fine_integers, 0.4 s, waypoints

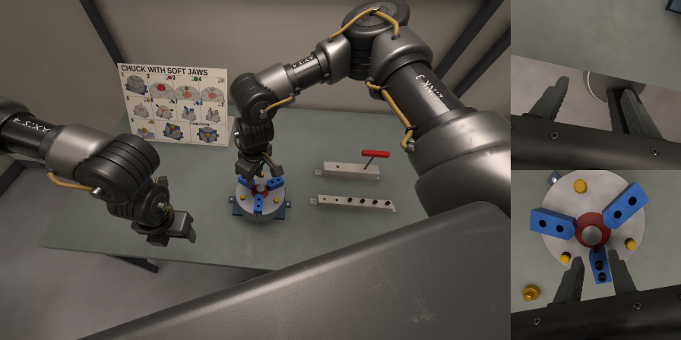R 449 -119 962, 1 0 -100, -60 80 0, 32. L 333 122 973, 0 0 -100, -38 -92 0, 69. Base. Head -17 56. Camera 119 -20 1510, 54 -17 -83, -30 -96 0
44919,-11926,96151,-10011,29724,-21,3229,33262,12172,97266,30784,-6133,41,6947,0,0,0,-3011,9699

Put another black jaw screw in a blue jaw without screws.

39179,-26682,95370,-10007,29744,-16,3229,33217,12074,97292,30798,-6133,48,6947,3,-1,1,-3004,9699
